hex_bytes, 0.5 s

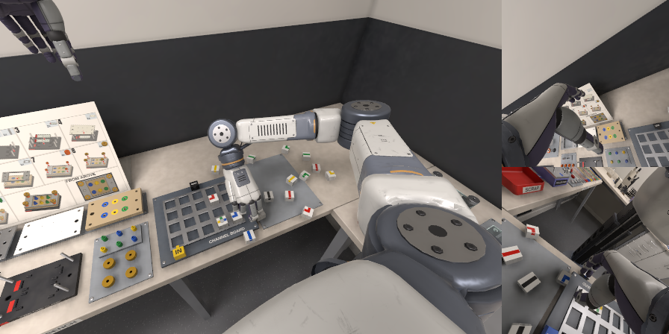R -6 499 329, 0 100 0, 45 0 -89, 38, tips 15 21 125, 24 73 126, 6 73 126, -10 40 66, -22 39 59. L -325 134 394, 0 100 0, 61 0 -79, 96, tips 15 12 123, 21 -106 124, 4 -106 125, -13 -107 122, -28 -104 102. Base. Camera 1429, 0 71 70, 100 0 0

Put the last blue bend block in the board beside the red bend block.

9328338B07F98107D99B0800800800800800800800800800800800800800800800800800800800800800000800800800800800800800800800800800800800800800800800800
